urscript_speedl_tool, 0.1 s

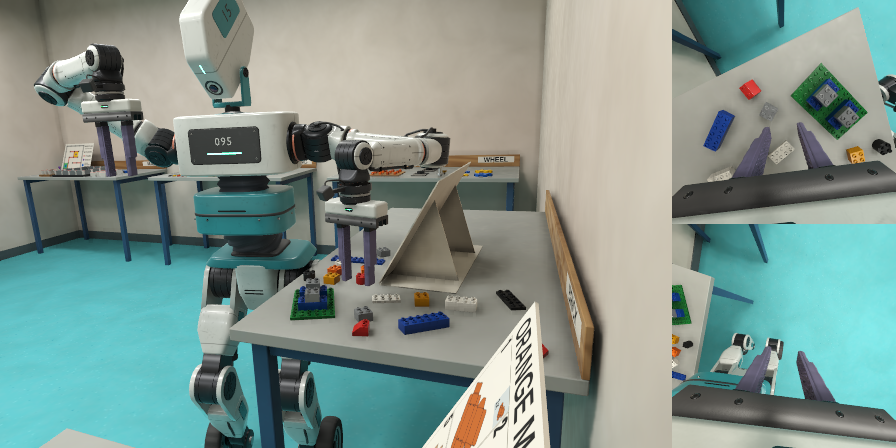R -525 98 1111, 0 100 0, -98 0 21, 48. L 32 332 933, 0 100 0, -80 -1 61, 48. Base. Camera 411, -1 22 97, 100 5 0

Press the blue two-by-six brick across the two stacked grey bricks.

speedl(in_tool([0.000, 0.000, 0.000, 0.00, 0.00, 0.00]), a=5) # right
rq_move(160) # right
speedl(in_tool([-0.034, -0.219, 0.024, 0.00, 0.09, 1.31]), a=5) # left
rq_move(158) # left
set_base([0.000, 0.000, 0.00])
